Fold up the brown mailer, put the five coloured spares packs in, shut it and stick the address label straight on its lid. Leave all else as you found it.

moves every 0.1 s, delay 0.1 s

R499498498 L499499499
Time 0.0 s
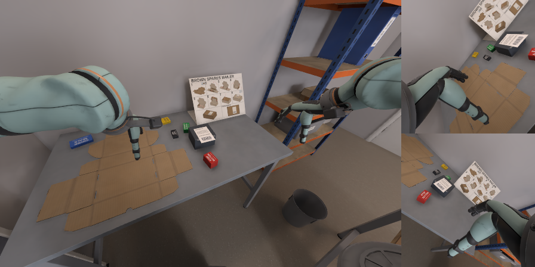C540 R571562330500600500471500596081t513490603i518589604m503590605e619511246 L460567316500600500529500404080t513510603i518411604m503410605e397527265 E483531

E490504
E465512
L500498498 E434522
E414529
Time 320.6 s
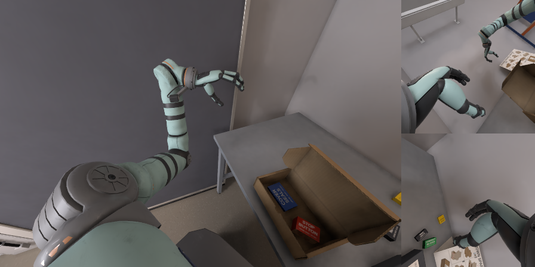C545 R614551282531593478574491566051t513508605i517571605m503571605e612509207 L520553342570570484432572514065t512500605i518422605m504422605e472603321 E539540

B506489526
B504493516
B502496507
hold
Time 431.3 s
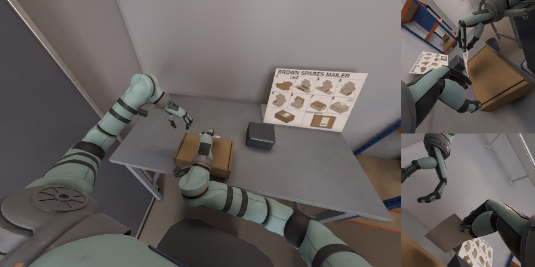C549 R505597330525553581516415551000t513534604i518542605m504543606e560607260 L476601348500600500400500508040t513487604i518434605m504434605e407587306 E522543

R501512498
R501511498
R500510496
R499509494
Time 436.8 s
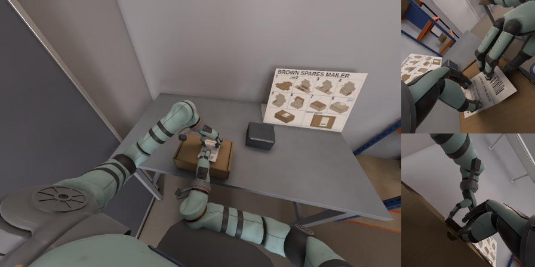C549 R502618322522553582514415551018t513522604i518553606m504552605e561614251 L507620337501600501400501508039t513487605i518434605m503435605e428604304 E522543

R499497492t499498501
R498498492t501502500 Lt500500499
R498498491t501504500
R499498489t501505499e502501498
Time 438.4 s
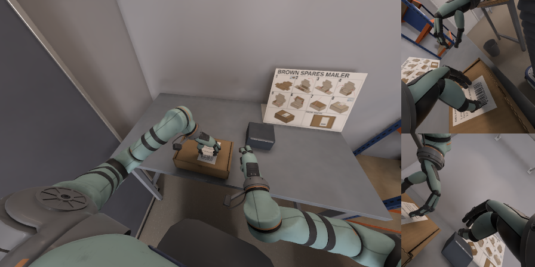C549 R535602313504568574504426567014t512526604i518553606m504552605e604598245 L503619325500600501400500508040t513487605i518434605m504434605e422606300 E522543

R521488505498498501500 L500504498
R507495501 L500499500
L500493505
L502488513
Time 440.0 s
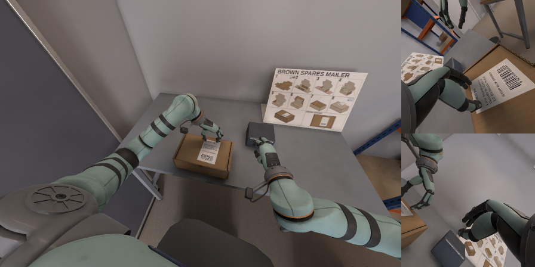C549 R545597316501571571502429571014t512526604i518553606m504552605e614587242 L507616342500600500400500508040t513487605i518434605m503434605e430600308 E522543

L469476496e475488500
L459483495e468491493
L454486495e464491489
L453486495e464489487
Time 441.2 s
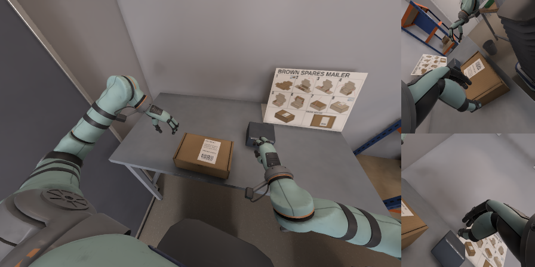C549 R545597316501571571502429571014t512526604i518553606m504552605e615587243 L463597338500600501400500508040t513487605i518434605m503434605e395585297 E522543

Rt500497500i500503500m500504500 Lt500503500i500498500m500497500
Rt500492500i500508500m500509500 Lt500509500i500492500m500492500
Rt500486500i500514500m500514500 Lt500514500i500487500m500486500
Rt500483500i500517500m500515501 Lt500517500i500483500m500483500
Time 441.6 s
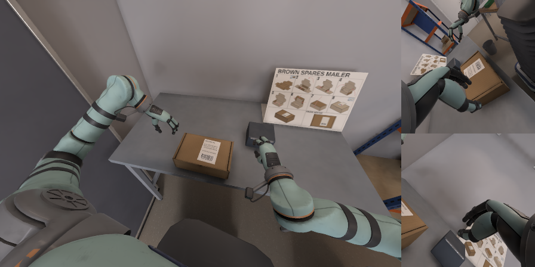C549 R545597316501571571502429571020t512523604i518556606m504556605e614587243 L463597338500600500400500508045t513489605i518432605m503432605e394585297 E522543

Rt500482500i500518500m500517501 L500499499t500517498i500484499m500483500
Rt500481500i500518500m500519500 Lt500511498
Rt501484500i500516499m500519500
Rt501487498i500511498
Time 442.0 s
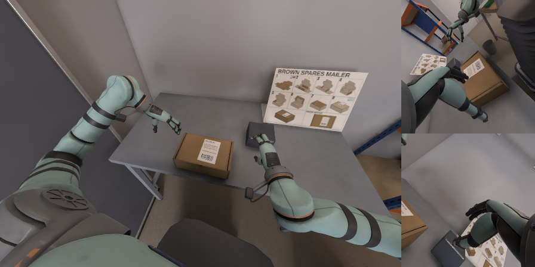C549 R545597316501571571502429571062t512502605i518578606m504576606e614587243 L463597338500600500400500508080t512509604i518412605m503412606e394585296 E522543

Rm500507499
Rt500497499
Ri500503499
hold
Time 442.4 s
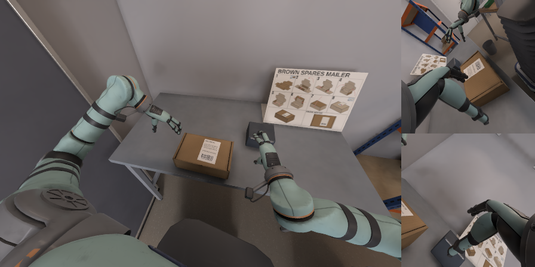C549 R545597316501571571502429571081t513490603i518586605m504589605e614587243 L463597338500600500400500508080t512511603i518411604m503410605e394585297 E522543

hold
hold
hold
hold
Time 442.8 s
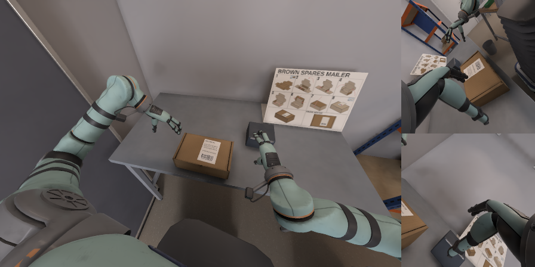C549 R545597316501571571502429571081t513490603i518588604m504590605e614587243 L463597338500600500400500508080t512511603i518411604m503410605e394585296 E522543

hold
hold
hold
hold
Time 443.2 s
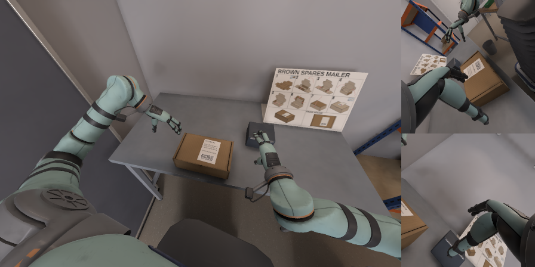C549 R545597316501571571502429571081t513490603i518589604m504590605e614587243 L463597338500600500400500508080t512511603i518411604m503410605e394585296 E522543

hold
hold
hold
hold
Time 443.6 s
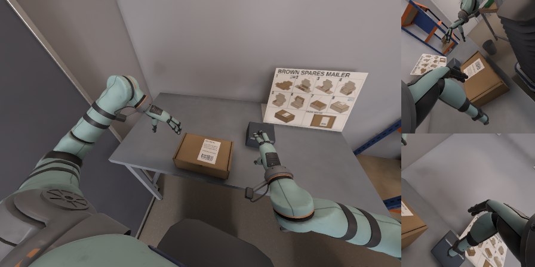C549 R545597316501571571502429571081t513490603i518589604m504590605e614587243 L463597338500600500400500508080t512511603i518411604m503410605e394585296 E522543

done
